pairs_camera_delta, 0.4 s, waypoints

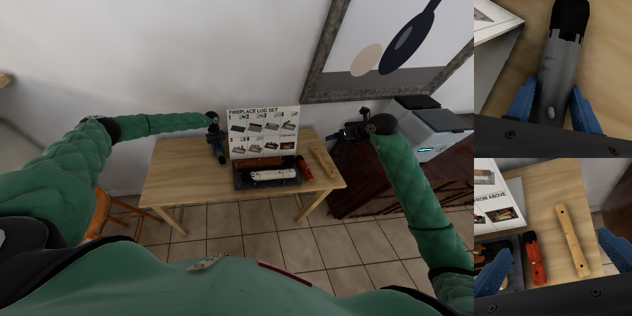R 490 -98 781, -6 7 100, 99 -10 7, 110. L -119 -49 1039, 12 82 57, -93 29 -22, 41. Base. Head 9 52. Camera 1604, 0 -61 -79

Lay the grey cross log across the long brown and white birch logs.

R: position x=-1 y=+0 z=-1 | L: position x=-64 y=+8 z=-135 rotation rx=+0.1 ry=-15.0 rz=-19.7 grip=-10 | base forward=+0 left=+0 turn_left=+0.0
